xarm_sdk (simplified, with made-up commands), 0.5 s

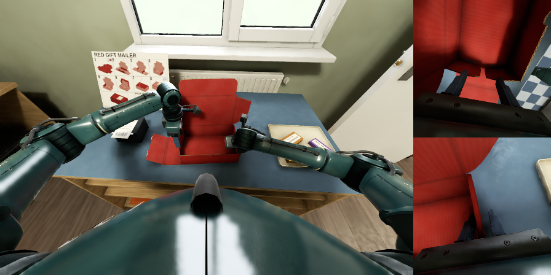R 494 -137 38, 58 -9 -81, 1 -99 12, 29. L 483 117 83, 0 0 -100, -100 -1 0, 64. Base. Head 0 50. Camera 105 0 533, 65 0 -76, 0 -100 0
right.set_servo_cartesian([494.5, -136.8, 38.1, 171.4, -35.3, 5.6])
right.set_gripper_position(226)
left.set_servo_cartesian([482.9, 116.8, 82.9, -180.0, -0.2, -89.4])
left.set_gripper_position(495)
base.move(0.0, 0.0, 0.0)
head.move(-0.1, 49.9)

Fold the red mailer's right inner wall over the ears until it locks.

right.set_servo_cartesian([495.6, -141.0, 18.0, 170.6, -34.9, 5.7])
right.set_gripper_position(214)
left.set_servo_cartesian([481.7, 117.9, 72.9, -180.4, 0.2, -89.3])
left.set_gripper_position(500)
head.move(-0.2, 49.9)
